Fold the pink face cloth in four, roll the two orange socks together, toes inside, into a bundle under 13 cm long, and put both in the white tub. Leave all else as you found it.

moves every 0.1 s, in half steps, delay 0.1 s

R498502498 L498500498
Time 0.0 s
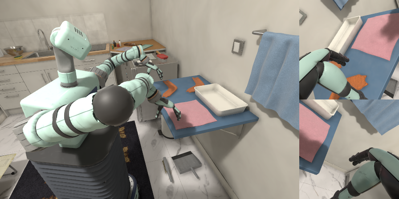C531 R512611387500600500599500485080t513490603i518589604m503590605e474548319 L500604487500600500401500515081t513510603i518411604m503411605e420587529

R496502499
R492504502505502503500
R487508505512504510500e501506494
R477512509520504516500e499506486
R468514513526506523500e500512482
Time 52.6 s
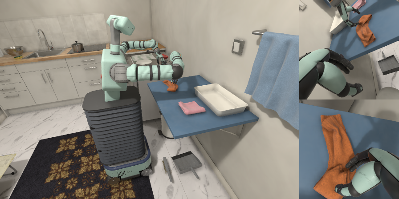C531 R539632527472587460550549571040t513514605i517566605m504567606e531585453 L519619607502600498434503575034t513484604i518437605m503437606e434579644

R468502456548500467500
R464506450546500469500
R464506449545498470500
R470508455537500473500
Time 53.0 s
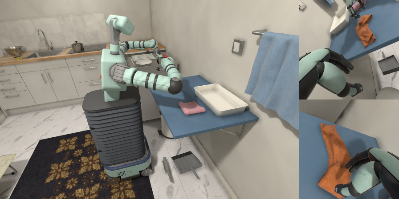C531 R533631518497600495558506582039t513514605i517565605m504565606e524595427 L519619606502600498434503575034t513484604i518437605m503437606e434579644

R476508466529500481500
R485506481516500490500
hold
hold
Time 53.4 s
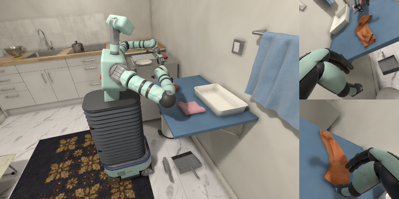C531 R529632512512598517556479580039t513514605i517565605m504565606e514604412 L519619606502600498434503575034t513484604i518437605m503437606e434579644

hold
R517510511
R531520520
R526536515
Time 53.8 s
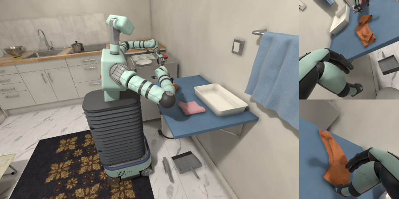C531 R531633513512598517556479580039t513514605i517565605m504565606e515605413 L519619606502600498434503575034t513484604i518437605m503437606e434579644

R514550507
R504548501
R500536498
R498520498
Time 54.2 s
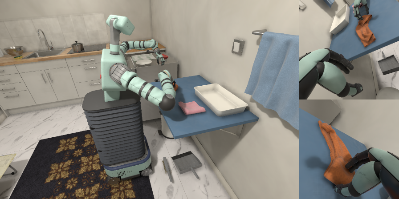C531 R535642516512598517556480580039t513514605i517565605m504565606e514611415 L519619606502600498434503575034t513484604i518437605m503437606e434579644

hold
hold
hold
Rt501501500i500499500m500498500
R498506500t500504500i500495500m500495500
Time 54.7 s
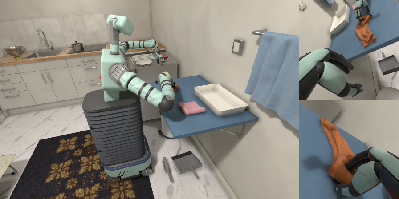C531 R535643516512598517556480580038t512514604i517565605m504565606e513612415 L519619606502600498434503575034t513484604i518437605m503437606e434580644

Rm500495500
Rt501505500i500495500m500494500
Rt501505500i500495500m500494500
Ri500495500m500494500
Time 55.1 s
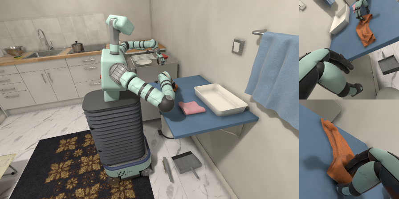C531 R534643516512598517556480580031t512516604i517560605m504559606e513612416 L519619606502600498434503575034t513484604i518437605m503437606e434580644

Rt501504500i500495500m500494500
R498504500t500504500i501495500m500494500
Rt500505500i501495500m500494499
Rt500505500i500495500m500494499
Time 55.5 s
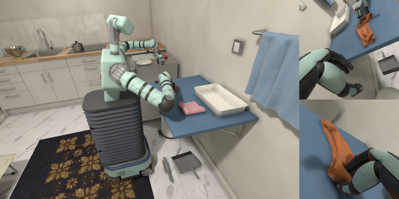C531 R535644516512598517556479580021t513520605i518555605m504553606e513612416 L519619606502600498434503575034t513484604i518437605m503437606e434580644

Rt500505500i500495500m500494500
Rt500505500i500494500m500495500
Rt500505500i500494500m500495500
Rt500506500i500493500m500494500
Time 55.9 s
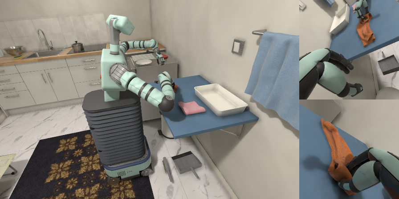C531 R534643516512598517556479580012t513525605i518550606m504548606e513612416 L519619606502600498434503575034t513484604i518437605m503437606e434579644

Rt500506499i500492499m500494499
Rt500507499i500492498
Rt500507500i500491498m500499499
Rt500508498i499493498m500496498
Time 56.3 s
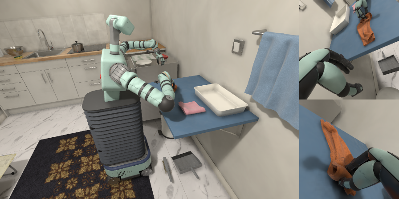C531 R534643516512598517556479580005t513527605i518545606m504545606e513612416 L519619606502600498434503575034t513484604i518437605m503437606e434579644

Rt502519493i498487495m500492496
R498504498498498502500t503529487i497480491m501488495
R499490504489488506500t503530485i497479489m501487494
R500476510478476511500t503530486i497479490
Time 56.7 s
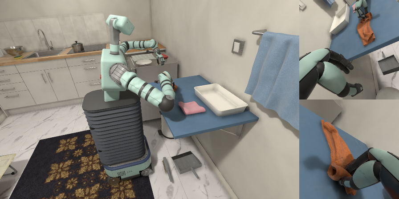C531 R534643516511598516555481581003t513528605i518543606m505544606e513612416 L519619606502600498434503575034t513484604i518437605m503437606e434580644

R500466518472468514500
R498464521472466514500
R497468523470466513500t504532486
R495474524469464509500
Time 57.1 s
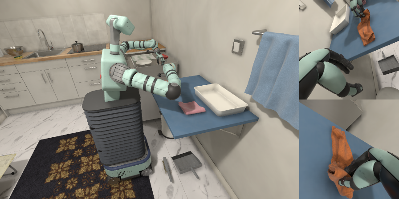C531 R534636520500600497535503594002t513527605i518542605m502542605e523599424 L519619606502600498434503575034t513484604i518437605m503437606e434579644

R495480526469464507500m502489495
R496484528468466505500i497480490
R494490530468466505500
R494494530468466503500t502533485
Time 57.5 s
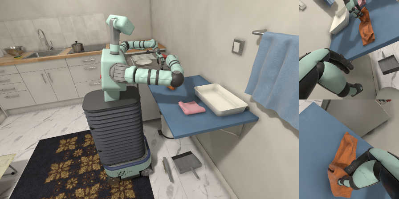C531 R534632526499596472508528596002t514527606i518541605m506541606e529588440 L519619606502600498434503575034t513484604i518437605m503437606e434579644

R492502530469466499500
R491508533468466495500
R491514533468466495500
R490520531470466494500
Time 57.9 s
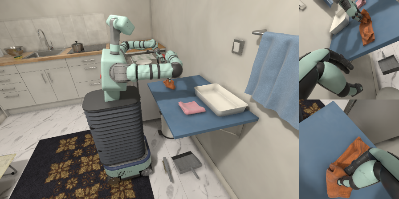C531 R533632532510586450484551585002t515526606i518541605m507540605e531582459 L519619606502600498434503575034t513484604i518437605m503437606e434579644

R491528533474470492500
R491534535477476491500
R495524522489484494500
R497508505
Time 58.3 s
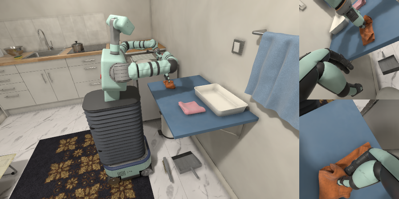C531 R532638540525574438471567569001t515526606i518540605m507540605e527582478 L519619607502600498434503575034t513484604i518437605m503437606e434579644

hold
hold
hold
hold
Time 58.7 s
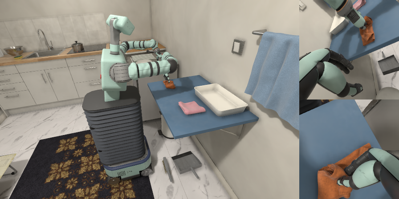C531 R532638540526575439470567568001t515526606i518540605m507540605e527583479 L519619606502600498434503575034t513484604i518437605m503437606e434579644

R498502500t501530487i498485492m498493495
R498500500t499513495i500502499m497505499
R498500500t498492498i500519501m498521501
Rt497484499i501524500m498524501
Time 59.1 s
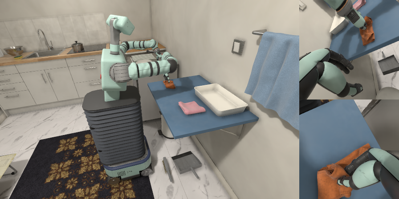C531 R532638540526575439471567569004t515527605i518544606m506543605e526583479 L519619606502600498434503575034t513484604i518437605m503437606e434579644

R498500498t498480499i499525499m498520500
Rt499487500i499514499m498513499
R496500501t500495500i499505500m499506500
R495498503m500503500
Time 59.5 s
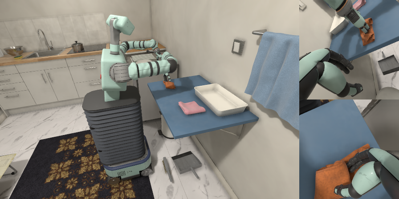C531 R532638540526575439471567569044t513510604i517569605m503566605e526583480 L519619606502600498434503575034t513484604i518437605m503437606e434579644

R489486517504502501500t500501500
R484472530511506502500
R489466523525512503500e507498486
R495464507540518505500e519510445
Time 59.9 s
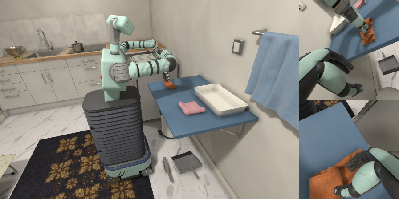C531 R529633546524578443472562573045t513511604i517568606m504568605e525581482 L519619607502600498434503575034t513484604i518437605m503437606e434579644

R501470487546522506500e523520419
R507474474546522506500
R507484466545522509500
R506492464545522509500
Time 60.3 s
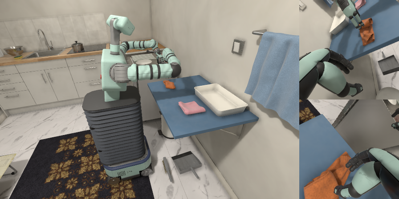C531 R530627544513595470484532593044t513511604i517568606m504568605e530585466 L519619606502600498434503575034t513484604i518437605m503437606e434580644

R507500459546522506500
R509502455546522506500
R507504457545520509500
R506508464541518507500
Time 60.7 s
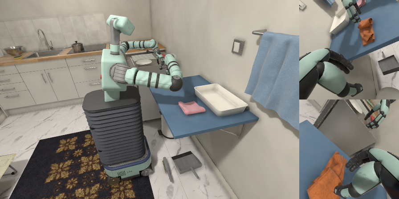C531 R531626536505600503499497600044t513511604i517568606m504568605e528596443 L519619606502600498434503575034t513484604i518437605m503437606e434579644

R505516466532516505500
R504520471526512505500
R500516482
hold
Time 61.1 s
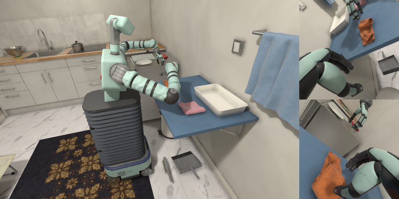C531 R532629530503597525510475596044t513511604i517568606m504568605e521608427 L519619606502600498434503575034t513484604i518437605m503437606e434580644

R500504498500500500500
hold
R498504498500502500500
R499518496500512500500
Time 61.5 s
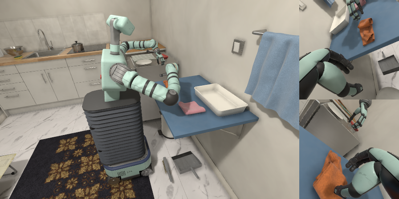C531 R533630530503597525510475596044t513511604i517568606m504568605e520609426 L519619606502600498434503575034t513484604i518437605m503437606e434580644

R500532492502524500500
R500542490502528500500
R500546492502524500500
R499544496500512500500
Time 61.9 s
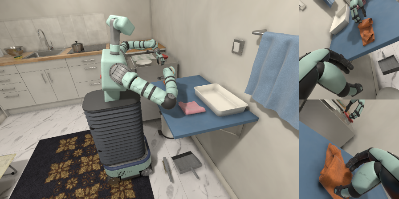C531 R533637529507597525526474593044t513511604i517568606m504568605e517614425 L519619606502600498434503575034t513484604i518437605m503437606e434580644

R499538496500504500500
R500522498
hold
hold
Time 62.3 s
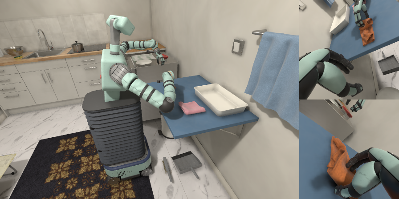C531 R533643529508596525530474592044t513511604i517568606m504568605e514620424 L519619606502600498434503575034t513484604i518437605m503437606e434580644

R498502498t500503500i500497500m500497500
R498502500t500505500i500495500m500495500
Ri500495500m500495500
Rt500505500i500494500m500495500
Rt500504500i500494500m500495500
Rt500504500i500494500m500495500
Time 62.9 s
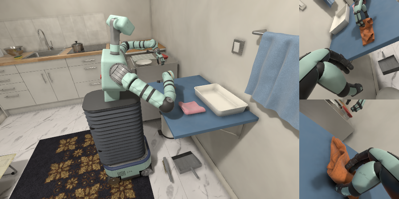C531 R533643529508596525530474592035t513515604i517563606m504563605e514620425 L519619606502600498434503575034t513484604i518437605m503437606e434580644

Rt500504500i500493500m500495500
Rt500504500i500493500m500495500
Rt500504500i500492499m500495500
Rt500504500i500492499m500494500
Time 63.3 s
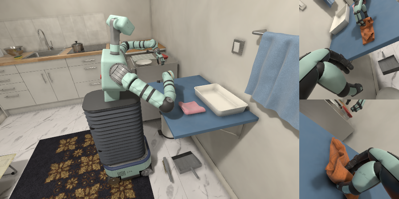C531 R533643529508596525530474592025t513519605i517557606m504558606e514620425 L519619606502600498434503575034t513484604i518437605m503437606e434580644

R498502498t500505500i500492499m500494500
Rt500505500m500494500
Rt500505500i500493500m500494500
Rt500505500i500493500m500494500
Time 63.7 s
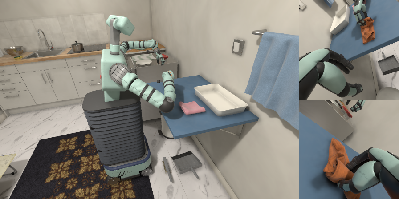C531 R533643529508596525530474592015t513524605i517551606m504552606e514620425 L519619606502600498434503575034t513484604i518437605m503437606e434580644

Rt500506499i500492499m500493499
Rt500507500i500490498m500493499
Rt500508500i500495499m500493499
Rt500503499m500493499
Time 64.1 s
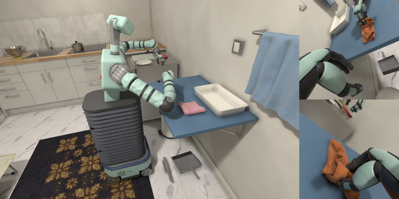C531 R533642529508596525530473592009t513525605i518547607m504547606e514620425 L519619606502600498434503575034t513484604i518437605m503437606e434580644

Rt501510497i499492497m500495497
Rt502522493i499484494m500491496
Rt503531488i498479491m501489494
R498502500498498500500t504534485i496478489m501488493
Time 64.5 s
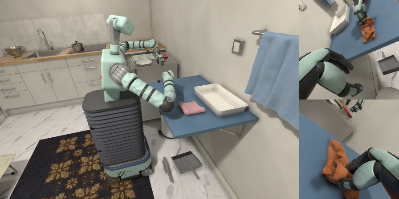C531 R533642529508596525530473592007t513526606i519545606m503545606e514620425 L519619606502600498434503575034t513484604i518437605m503437606e434580644

R498488509486490503500i494480490
R498474517475482506500e547444545
R497464523469476507500m497489494
R494460528466474505500
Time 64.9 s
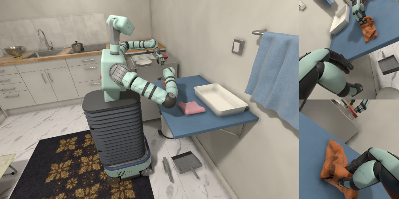C531 R533640531504599516523483596005t513526606i519542606m507544606e519614430 L519619606502600498434503575034t513484604i518437605m503437606e434580644

R492466530466474503500
R493474532466474501500
R493478534465474500500
R492482537467474499500i497480490
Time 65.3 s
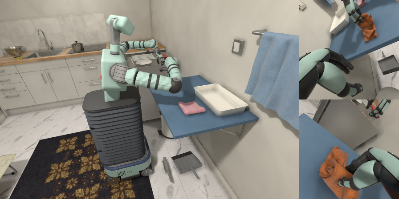C531 R532632537501600491504509599005t513526606i518542606m503543606e528598446 L519619606502600498434503575034t513484604i518437605m503437606e434579644

R490490539467476499500
R490496539467476497500
R491504541466474493500m501490495
R490512545467474491500
